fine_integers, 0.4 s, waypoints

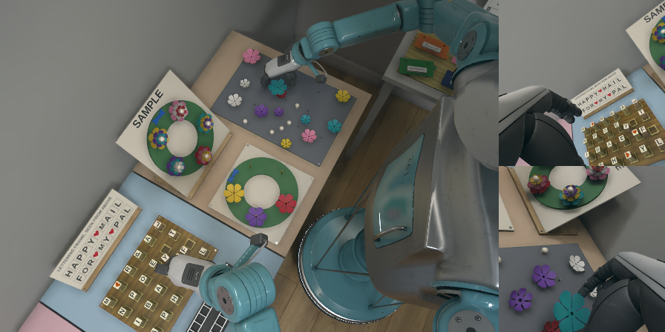R 443 -338 64, 0 0 -100, 97 23 0, 35, tips 15 11 125, 16 80 126, 6 44 71. L 473 250 303, 0 0 -100, -100 0 0, 96, tips 15 12 123, 21 -106 124, 4 -106 125. Base. Camera 344 286 1092, 11 -33 -94, -97 -25 -2
44323,-33794,6413,-19492,-24623,-10,3547,1517,1115,12465,1552,7959,12576,632,4364,7051,47283,25013,30312,22227,-22197,-22,9600,1521,1198,12310,2118,-10567,12423,409,-10621,12529,0,0,0

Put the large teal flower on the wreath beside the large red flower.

39512,-17767,6427,-19225,-24803,-17,3331,1618,1429,12465,1571,7742,12567,630,4364,7040,47268,24984,30335,22226,-22199,-15,9600,1521,1198,12310,2118,-10567,12424,409,-10621,12529,-1,-5,-1
